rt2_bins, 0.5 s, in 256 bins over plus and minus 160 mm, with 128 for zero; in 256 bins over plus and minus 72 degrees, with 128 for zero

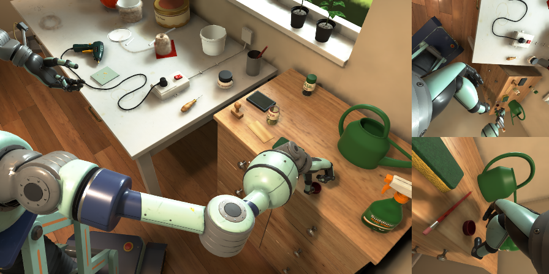R 306 -848 852, -36 -37 -86, 68 -73 3, 31, tips 16 15 108, 16 78 107, 6 43 74, -10 40 65. L 472 -78 1104, 0 -100 -9, -1 -9 100, 52, tips 15 -13 124, 23 -80 125, 6 -80 126, -10 -40 66. Camera -203 -570 1708, 61 9 -78, 12 -99 -3

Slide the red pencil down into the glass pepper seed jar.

0 133 140 138 130 115 96 178 128 124 129 128 131 128 128 128 130 128 127 130 128 128 128 128 128 128 118 128 128 128 128 128 128 128 128 128 128 128 128
